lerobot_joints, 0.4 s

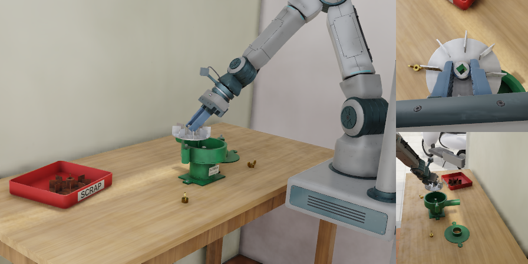R joints 28 26 59 130 42 1 103, 481 262 180, 36 55 -75, 84 -55 -1, 23. Torso joints 486. Base. Camera -473 1437 574, 60 -76 -26, -77 -63 6
{"j1.pos": 28.3, "j2.pos": 25.8, "j3.pos": 59.1, "j4.pos": 129.8, "j5.pos": 41.9, "j6.pos": 1.3, "j7.pos": 102.8, "grip.pos": 21, "t1.pos": 485.7, "forward.pos": 0.0, "left.pos": 0.0, "turn_left.pos": 0.0}

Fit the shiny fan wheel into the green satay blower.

{"j1.pos": 43.1, "j2.pos": 32.4, "j3.pos": 65.0, "j4.pos": 134.5, "j5.pos": 37.7, "j6.pos": -0.9, "j7.pos": 96.2, "grip.pos": 0, "t1.pos": 485.8, "forward.pos": 0.0, "left.pos": 0.0, "turn_left.pos": 0.0}
